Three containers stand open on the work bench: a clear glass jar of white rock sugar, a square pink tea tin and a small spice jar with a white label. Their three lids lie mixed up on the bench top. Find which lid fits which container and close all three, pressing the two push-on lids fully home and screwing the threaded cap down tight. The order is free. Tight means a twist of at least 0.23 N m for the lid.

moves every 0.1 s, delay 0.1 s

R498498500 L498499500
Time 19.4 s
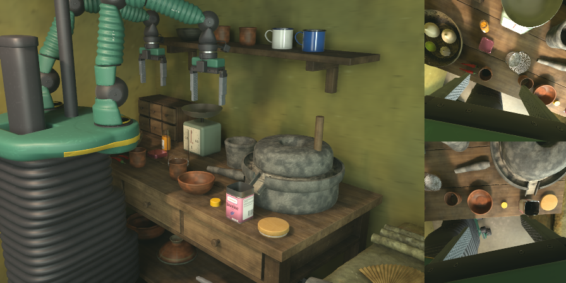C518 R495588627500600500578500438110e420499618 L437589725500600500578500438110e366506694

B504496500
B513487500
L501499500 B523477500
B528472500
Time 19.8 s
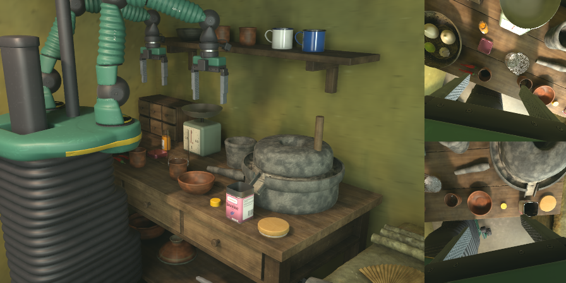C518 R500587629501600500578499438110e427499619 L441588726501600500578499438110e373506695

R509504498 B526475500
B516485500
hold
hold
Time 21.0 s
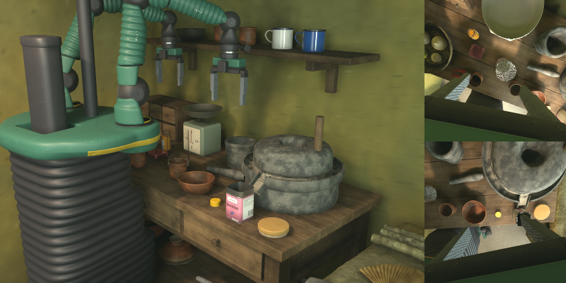C518 R513588629500600500578500438110e438499621 L454589727500600500578500438110e383506696

R503501492500501500500
R510506481500502500500
R515519470500504500500
R518532464500504499500
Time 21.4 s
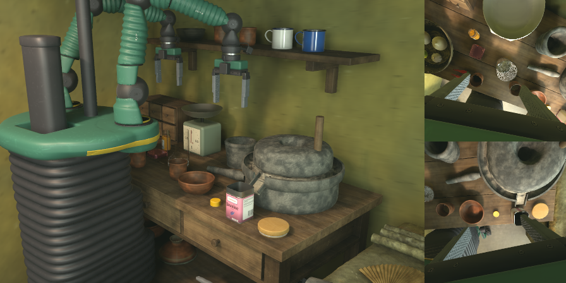C518 R516592622499600500576501435110e442500622 L453589727500600500578500438110e383506696

R519538462500504499500
R520539462500505499500
R520539463499505499500
R519539463499504499500
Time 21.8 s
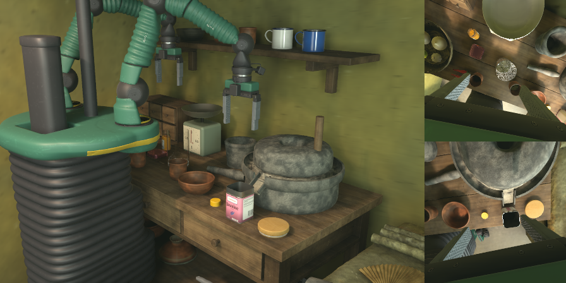C518 R525609606499600500572501430110e458504623 L454589727500600500578500438110e383506696

R518539463500504499500
R519539463500505499500
R519540463499505499500
R519540463499504499500
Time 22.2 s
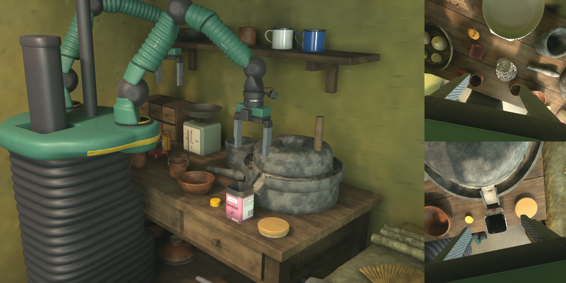C518 R533627591499600500567501426110e476513619 L454589727500600500578500438110e383506696

R519540463500504498500
R519539464500504498500
R519539464500504499500
R518537466500504499500
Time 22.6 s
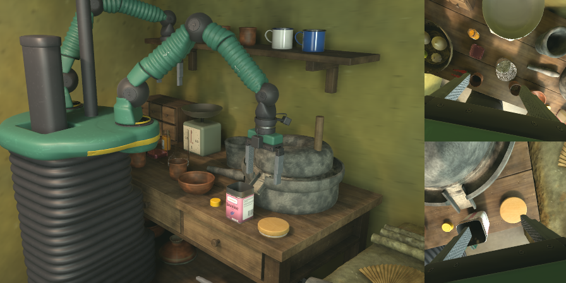C518 R541644575499600500563501422110e490528609 L454589727500600500578500438110e383506696

R516531471499504498500
R512523478499503498500
R506512488
hold
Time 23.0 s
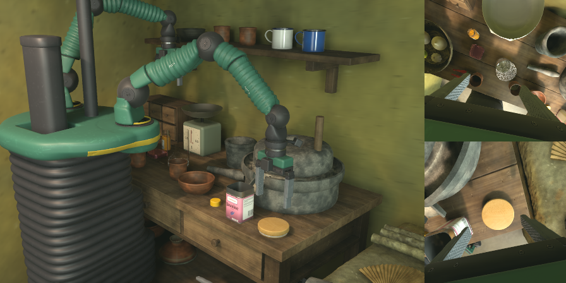C518 R546655565499600500560500420110e496539603 L454589727500600500578500438110e383506696

R499498500
hold
hold
hold
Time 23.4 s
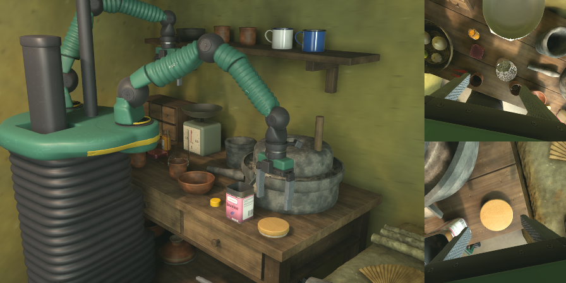C518 R546655565500600500559500420110e496539603 L454589727500600500578500438110e383506696

R499497500
R499496499
hold
hold
hold
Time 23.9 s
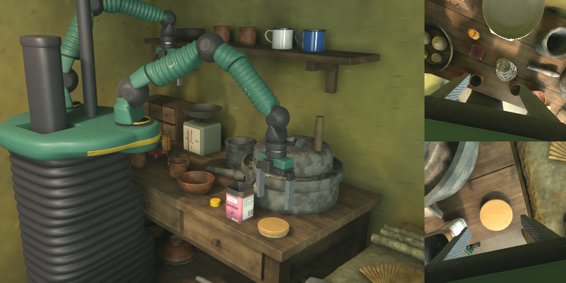C518 R547655565500600500560500420110e496538602 L454589727500600500578500438110e383506696

R499516499
R500534499
R500541498
R500536498500500500500
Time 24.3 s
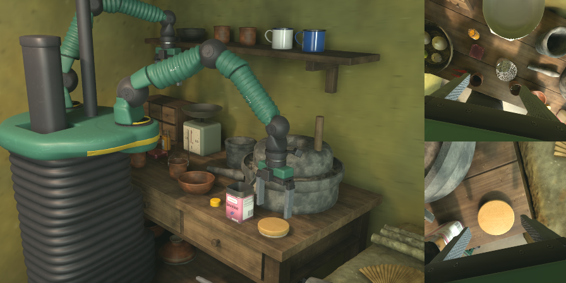C518 R547666565500600500560500420110e500546600 L454589727500600500578500438110e383506696

R499529499
R498522500
R498511501
hold
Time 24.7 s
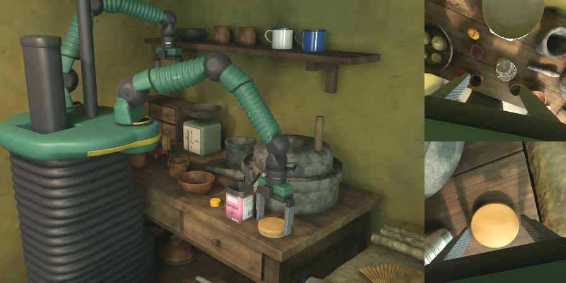C518 R547677564500600500559500420110e502553598 L454589727500600500578500438110e383506696

R499498500
R499498500
R499498500500500500460
R499498500500500500460
R499498500500500500460
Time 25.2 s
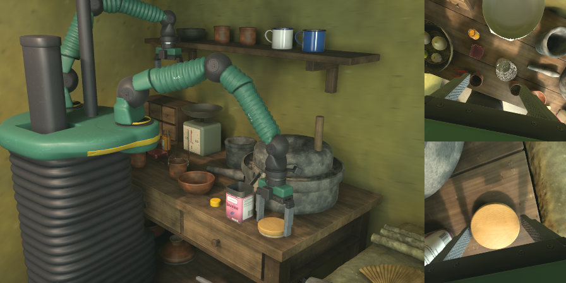C518 R547677564500600500559500420101e502553598 L454589727500600500578500438110e383506696

R498498500500500500490
R498495500500500500490
R499481500500500500490
R499463500
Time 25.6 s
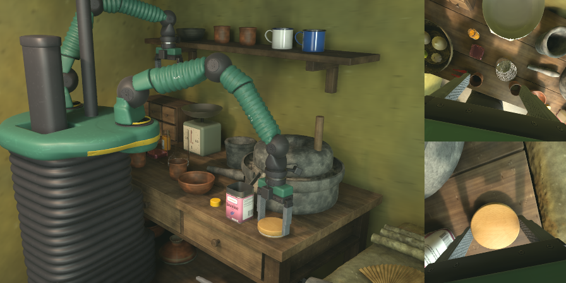C518 R547676565500600500559500420098e501551599 L454589727500600500578500438110e383506696

R499448500
R497442500
R498442500
R499444499e488476509
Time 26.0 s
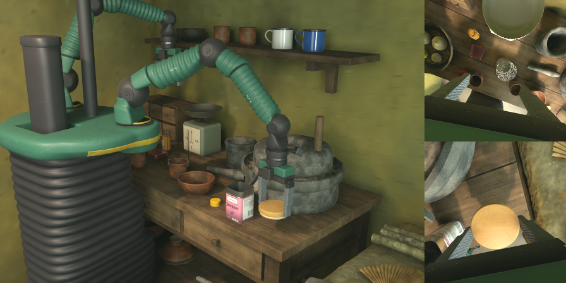C518 R547655565500600500559500420098e495537602 L454589727500600500578500438110e383506696

R499452499
R499463500
R498479500
hold
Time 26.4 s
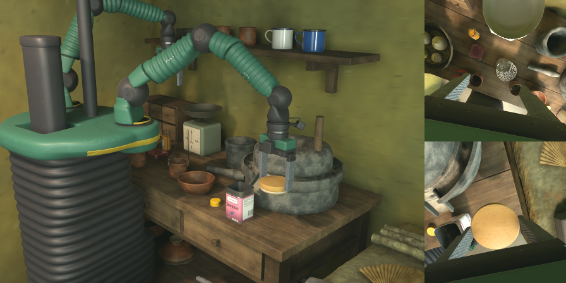C518 R547637564500600500559500420098e491530605 L454589727500600500578500438110e383506696

hold
hold
hold
hold
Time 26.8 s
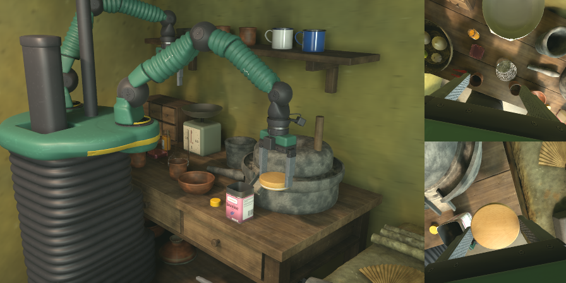C518 R547637564499600500559500420098e491530605 L454589727500600500578500438110e383506696

hold
R498498500
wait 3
B501507496
B503521488
B506536480
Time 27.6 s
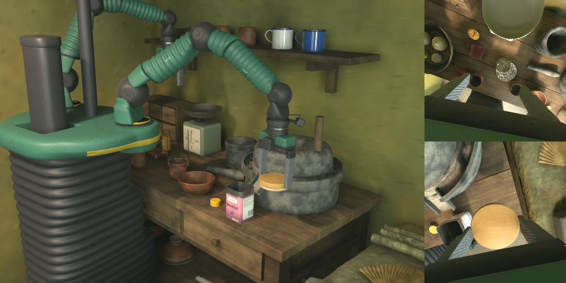C518 R544638563499600501558501419098e488530606 L454589727499600500577501436110e381506699

B508547475
B509554471
B509557469
L498499500 B509555470
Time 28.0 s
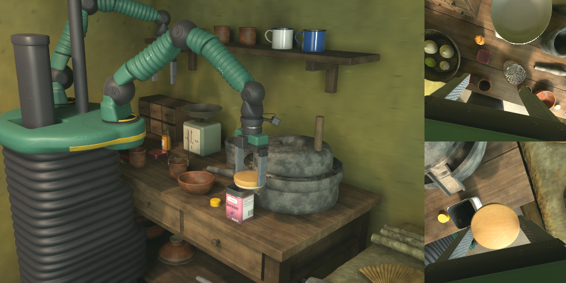C518 R520636569500600500551500414098e469528615 L444589741500600500571500430110e370506717

B508547473
B507536479
B504523487
B502510494
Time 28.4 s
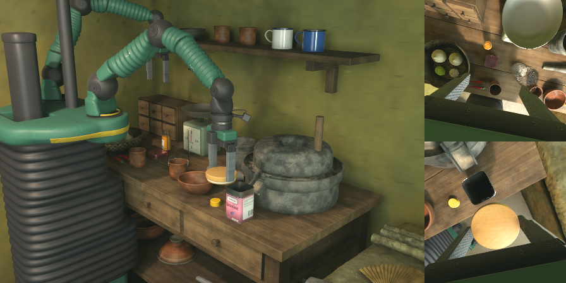C518 R504635574500600499545499411098e457530621 L439589750500600499567499426110e365506730

hold
hold
hold
hold
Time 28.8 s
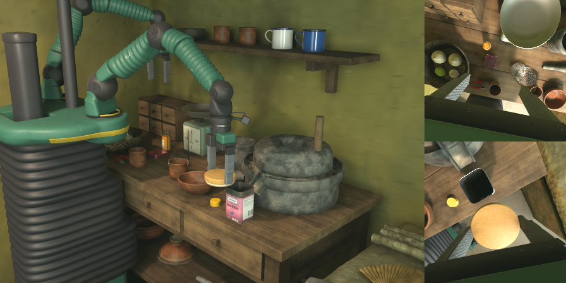C518 R505637572499600500545501411098e457530621 L441589748499600500566501425110e366506730

hold
hold
hold
hold
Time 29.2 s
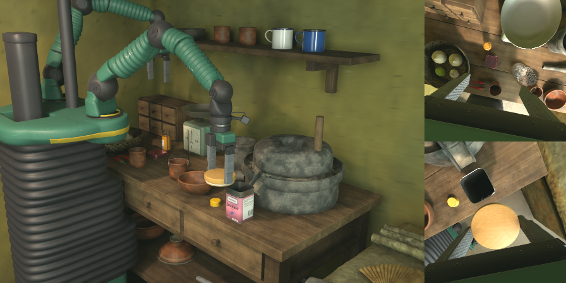C518 R504636573500600500545500411098e456530622 L440589749500600500567500425110e365506730

hold
hold
R496489514 L484501513
R493481529 L468503527
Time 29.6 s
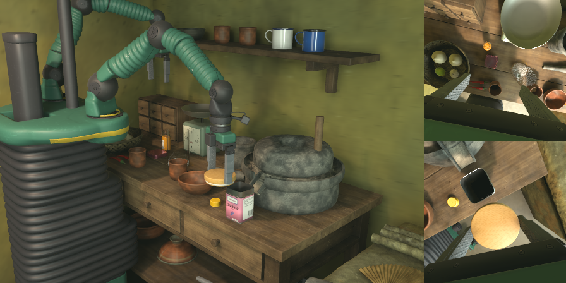C518 R504636574500600500545500411098e455528623 L438589750500600500566500425110e364505730

R489480545500501500500 L456505538
R487485555 L451506543
R488490559500501500500 L450506543
R488492559500502500500 L451506542
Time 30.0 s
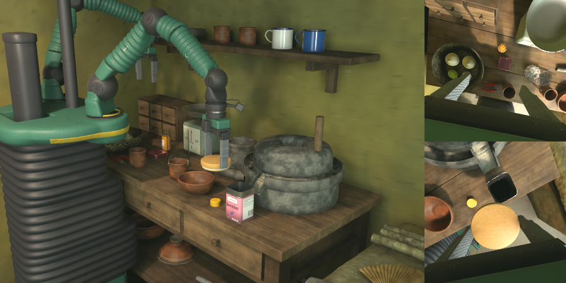C518 R500630596500600499544499410098e448517636 L420592768500600500566499425110e353502732

R488493558 L453505541
R489493558501501501500 L453505540
R489493558501501501500 L453506540
R488493558 L454506539
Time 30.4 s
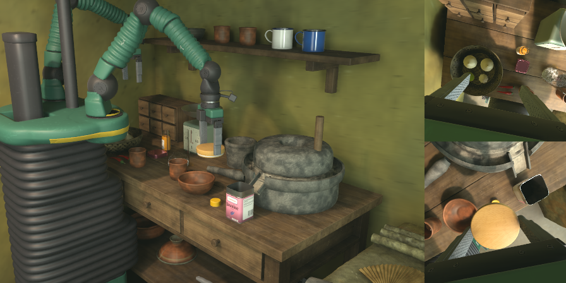C518 R496627621500600499542499409098e440510647 L400595785500600500566499425110e348501733

R488493559501501500500 L461505533
R488493559501502500500 L470503526
R488493558 L483501514
R488493558500501501500 L494499504
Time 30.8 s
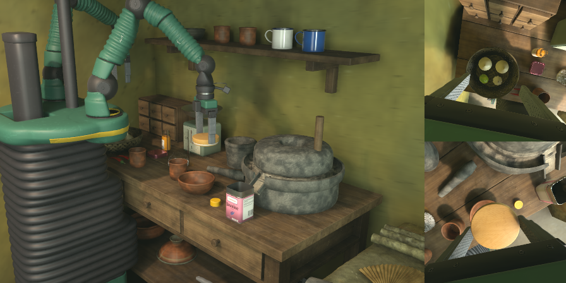C518 R492625646500600500540499408098e432506655 L388597796500600500566499425110e347501736

R489493558
R489494558501501500500
R488493558
R488493558501501500500
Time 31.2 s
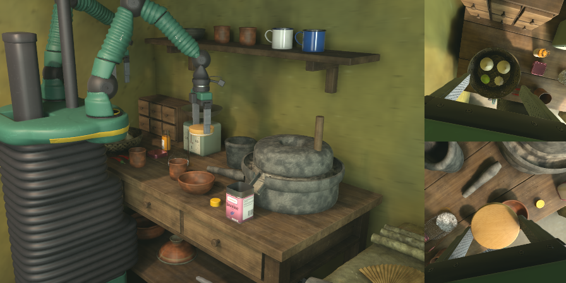C518 R488623671500600500539499408098e427505662 L388597796500600500567500425110e347501736

R488493557
R489494555501502500500
R491495547 L499499500
R493495536
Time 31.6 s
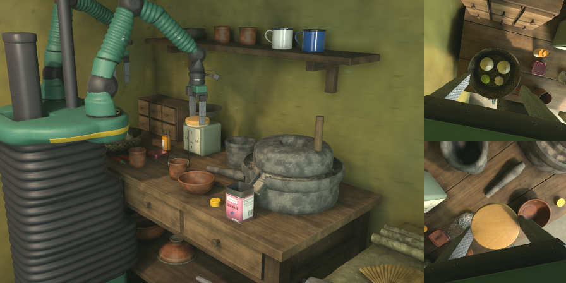C518 R484621693500600500537500407098e426506669 L388597797500600500567500425110e347501736

R496497519
R498498506
hold
R499498498500500500500
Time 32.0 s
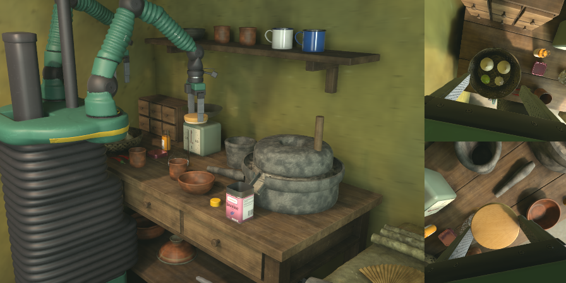C518 R483620699500600500537500407098e426507670 L388597797500600500567500425110e347501736

hold
hold
hold
L498498499
L498497499
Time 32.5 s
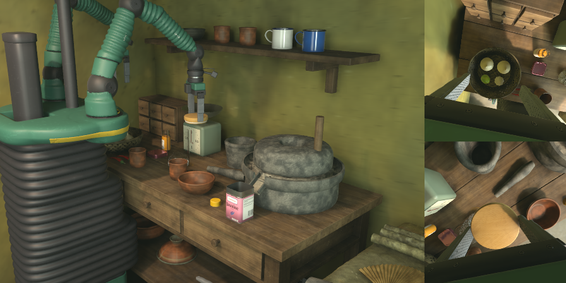C518 R483620699500600500537500407098e425507670 L388597797500600500567500425110e347501736

hold
hold
hold
R485504513
R470510526
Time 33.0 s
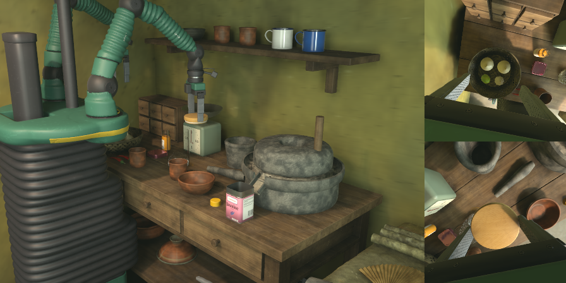C518 R483621699500600500536500407098e425507671 L388597797500600500567500425110e346501736

R461513533
R460513534
R466516529
R475519521
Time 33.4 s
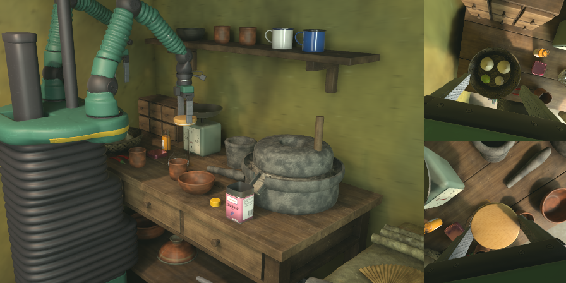C518 R467627713500600500537499407098e421508677 L387597797500600500567500425110e346501736

R487520510
R496517502
R499514499
R499512498500500500512
